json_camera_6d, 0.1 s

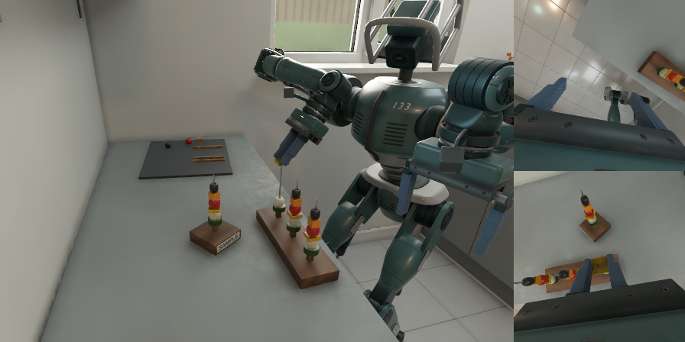R 62 -33 806, -59 79 15, -33 -40 85, 27. L 277 81 498, -3 91 42, -59 -35 72, 110. Base. Camera 508, 3 -91 -42
{"right": {"position": [0.062, -0.033, 0.806], "rotation": [-0.738, -0.455, -0.499, -0.328, -0.404, 0.854], "gripper": 0.027}, "left": {"position": [0.277, 0.081, 0.498], "rotation": [-0.804, 0.229, -0.549, -0.594, -0.355, 0.722], "gripper": 0.110}, "base": [0.000, 0.000, 0.000]}

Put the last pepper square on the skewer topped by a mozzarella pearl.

{"right": {"position": [0.061, -0.022, 0.810], "rotation": [-0.736, -0.458, -0.499, -0.328, -0.403, 0.854], "gripper": 0.025}, "left": {"position": [0.277, 0.081, 0.497], "rotation": [-0.804, 0.229, -0.549, -0.594, -0.355, 0.722], "gripper": 0.110}, "base": [0.000, 0.000, 0.000]}
